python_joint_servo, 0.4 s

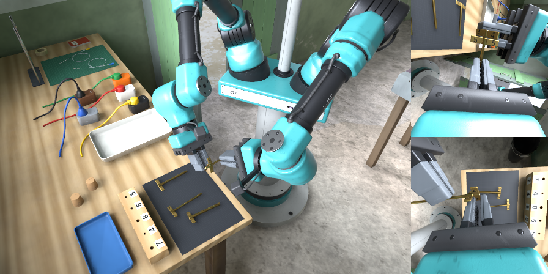R joints -16 46 86 19 30 -69, 719 -15 154, 28 55 -79, 92 -40 4, 9. L joints -5 50 76 50 67 -37, 677 41 167, -10 -90 -42, -23 -40 89, 4. Camera 1178 256 757, -64 -35 -69, -46 89 -3
right.servo_j([-0.282, 0.810, 1.494, 0.333, 0.516, -1.208])
right.gripper.move(0.009)
left.servo_j([-0.087, 0.874, 1.334, 0.872, 1.171, -0.640])
left.gripper.move(0.004)

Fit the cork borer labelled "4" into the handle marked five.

right.servo_j([-0.287, 0.805, 1.506, 0.334, 0.511, -1.208])
right.gripper.move(0.000)
left.servo_j([-0.087, 0.873, 1.335, 0.874, 1.171, -0.642])
left.gripper.move(0.000)
